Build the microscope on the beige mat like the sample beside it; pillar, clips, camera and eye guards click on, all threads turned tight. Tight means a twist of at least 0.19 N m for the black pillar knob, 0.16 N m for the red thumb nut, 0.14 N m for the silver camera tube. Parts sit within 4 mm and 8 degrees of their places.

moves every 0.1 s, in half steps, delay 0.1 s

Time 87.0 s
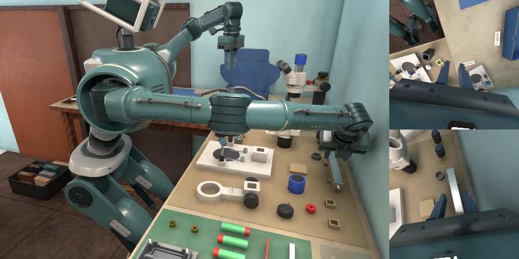C524 R604603425525578557594496465038e517551378 L534558526500600500572500570022e494525585

R500506500
hold
hold
hold
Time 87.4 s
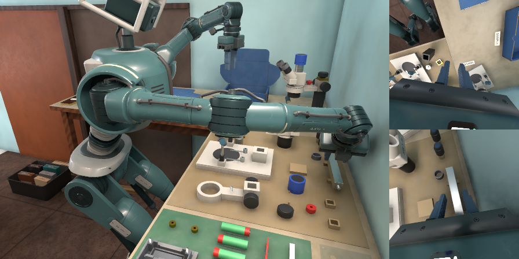C524 R604604425525578557594496465038e517552379 L534558526500600500572500570022e494525585

R500518503
R500538503499500499500
R500542503
R500534500
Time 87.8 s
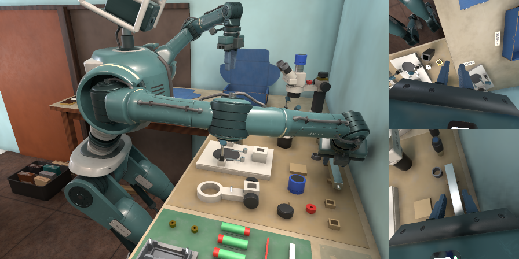C524 R604610426525578557594495465038e517554379 L534559526500600500572500570022e494525585

R500530500
R500528500
R500516500
hold
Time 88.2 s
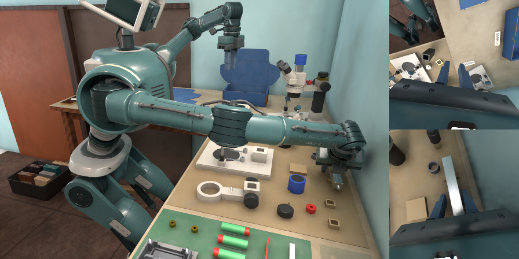C524 R604616426525578557594495465038e518558380 L534559526500600500572500570022e494525585

hold
R500500500500500500462
hold
hold
hold
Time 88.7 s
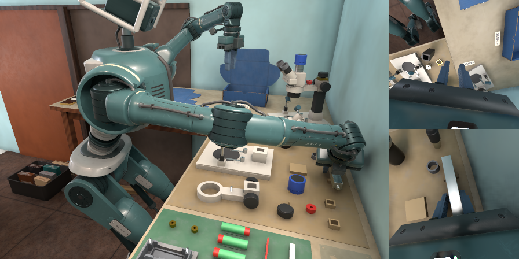C524 R604616426525578557594495465022e518558380 L534558526500600500572500570022e494525585

hold
hold
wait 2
R497478500496496502500
R492456500492490503500
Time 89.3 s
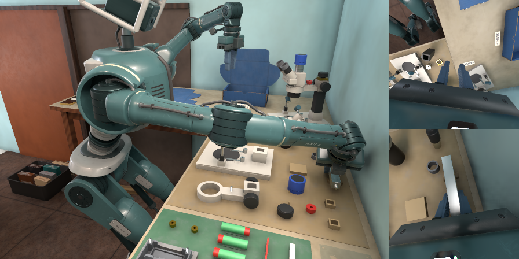C524 R604615426524579556594496467022e518557380 L534559526500600500572500570022e494525585

R483440504483482504500
R472438504473472506500
R466440505469468507500
R468446503468466506500e505444537
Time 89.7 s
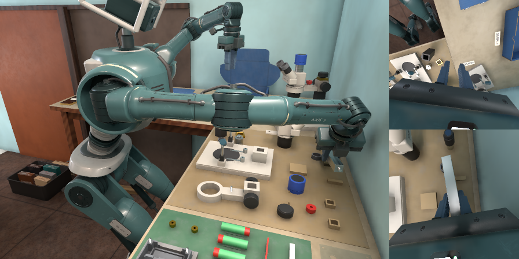C524 R598602427511589544599495485022e519547384 L534558526500600500572500570022e494525585

R470450500466466502500
R472450502466466499500
R473452500466466499500
R475452501467466498500
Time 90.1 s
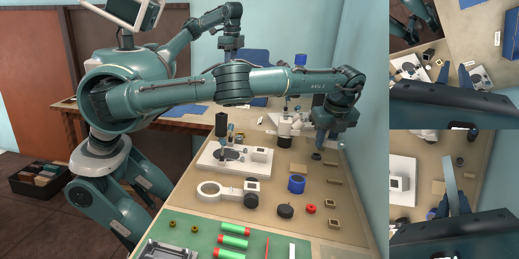C524 R593593427503597525599494509022e519538389 L534558526500600501572500570022e494525585

R476454500464464495500
R475456501464464492500
R470462503467466489500
R468468506468466488500
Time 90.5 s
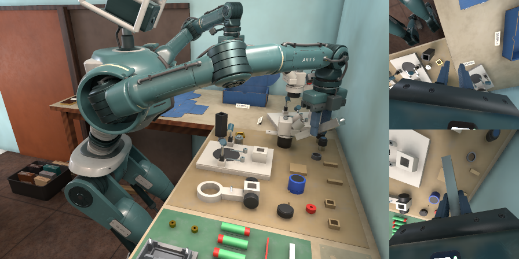C524 R587584427505600499593495536022e517529393 L534559526500600500572500570022e494525585

R464476508469466486500e473446494
R459484509471466485500e468446493
R458490511472466480500e470450492
R460492512473466479500e470454495
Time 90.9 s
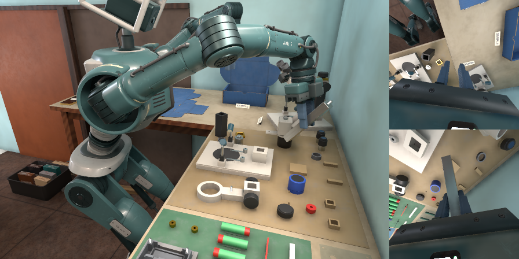C524 R579580429520596479580496560022e512517392 L534559526500600500572500570022e494525585

R460492515475468480500
R460494515476468479500
R458494517479468476500
R457492518482468476500
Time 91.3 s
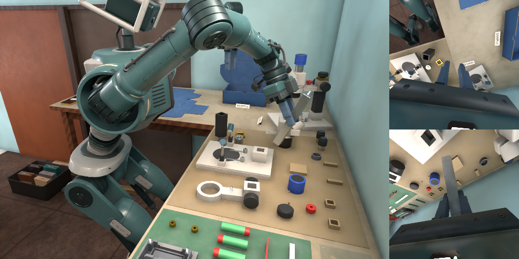C524 R570578432543585470562497579022e505508391 L534559526500600500572500570022e494525585

R454490521482470476500
R452490521483470474500
R450492523487472475500e470468513
R452496521489474477500
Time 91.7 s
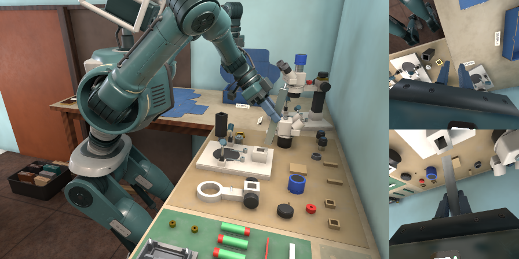C524 R560577436565571472541498591022e499500392 L534559526500600500572500570022e494525585

R464506516491482484500
R481514510495490490500
R492516503
R497514500
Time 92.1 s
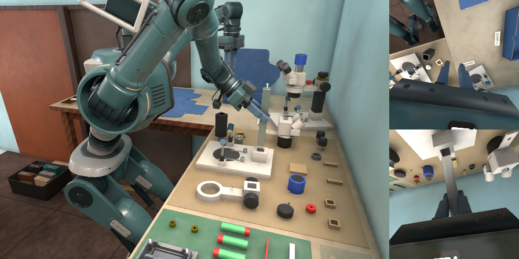C524 R553579439576562477530498595022e496497395 L534559526500600500572500570022e494525585

R500510500
hold
R500500500
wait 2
R500506500
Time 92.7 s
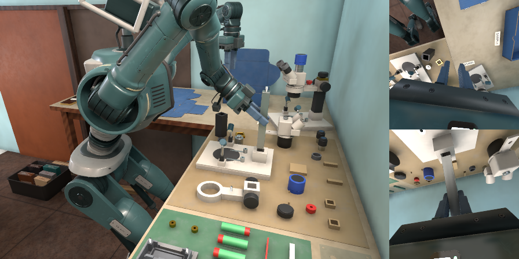C524 R553580439575562477530498595022e497498396 L534559526500600500572500570022e494525585

R500512500
R500514500
R499512499
R499508499
